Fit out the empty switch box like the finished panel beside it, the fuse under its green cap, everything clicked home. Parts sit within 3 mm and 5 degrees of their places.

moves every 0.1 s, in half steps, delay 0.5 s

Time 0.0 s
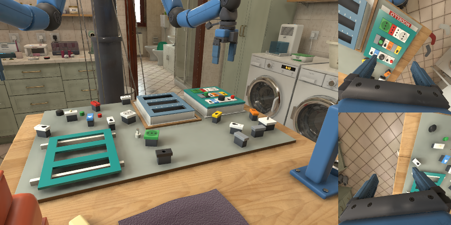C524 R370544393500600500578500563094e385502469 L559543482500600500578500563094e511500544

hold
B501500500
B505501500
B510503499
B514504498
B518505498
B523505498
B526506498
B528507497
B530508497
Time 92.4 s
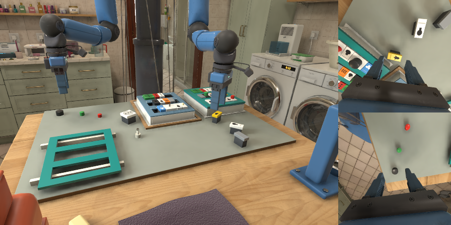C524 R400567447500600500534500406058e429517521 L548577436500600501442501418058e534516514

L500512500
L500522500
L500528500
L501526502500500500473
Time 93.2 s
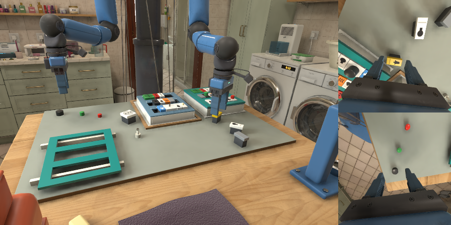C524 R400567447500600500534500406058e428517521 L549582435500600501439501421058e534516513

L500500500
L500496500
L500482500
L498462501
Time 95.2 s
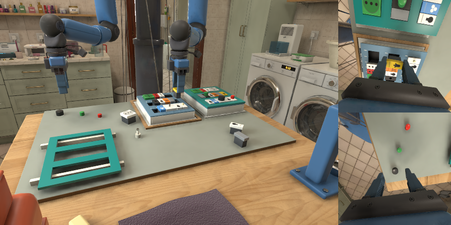C524 R400567447500600500534500406058e428517521 L510570462500600501534501406043e535517538

L499504498
L499516498
L500528500
L500536500
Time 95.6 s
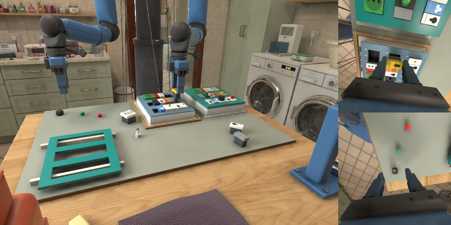C524 R400567447500600500534500406058e428517521 L510571463499600500535500406043e535517538

L501538502
L501534502
L498528501
L500522500
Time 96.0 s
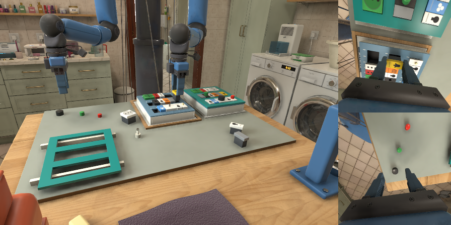C524 R400567447500600500534500406058e429517521 L510573462500600500535500406043e535517538

L501526502
L501530502
hold
hold
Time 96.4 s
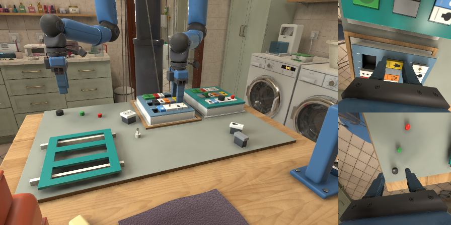C524 R400567447500600500534500406058e428517521 L510581463499600500535501406043e535517538

L501514502
L500502500502500499515
L500500500
hold
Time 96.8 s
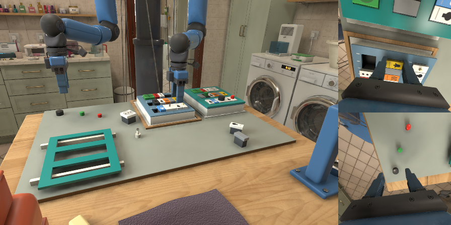C524 R400567448500600499534499406058e429517521 L510581463499600500535500406043e535517538

hold
L500494503
L501484502
L505472496
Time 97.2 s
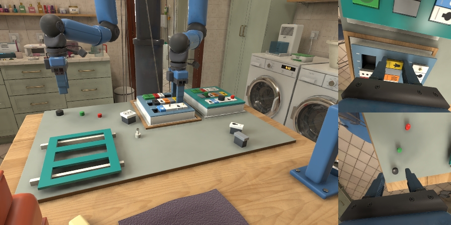C524 R400567447500600500534500406058e428517521 L510581462500600500535500406045e535517538

L522460476500498500500
L545458454500494500500
L565472437500488500500
L576488428500480500500
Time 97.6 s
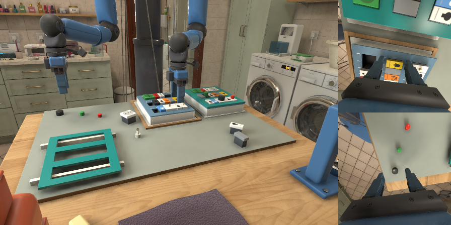C524 R400567447500600500534500406058e428517521 L510580463500600500535500406058e535517538

L580496423500470500500
L583500421502464499500
L583500421500458497500
L582500422499452498500
